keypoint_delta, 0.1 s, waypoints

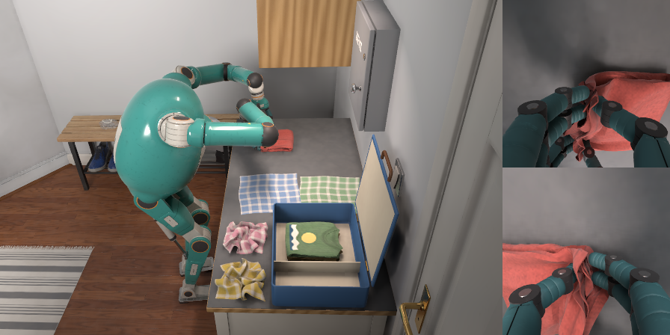R -4 1163 1749, 29 95 9, -96 28 7, 6, tips 0 -12 147, 12 10 148, -12 13 147. L 8 1120 1862, 13 99 -7, 99 -14 -7, 0, tips 0 13 145, 12 -5 146, -12 -5 146. Base. Camera 1187, -3 59 80, 100 4 0

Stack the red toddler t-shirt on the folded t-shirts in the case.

R503502500494501500506497499t500503498i500496498m500492499 L500500500497501501505499501t500480490i500516492m500515493 B500500500
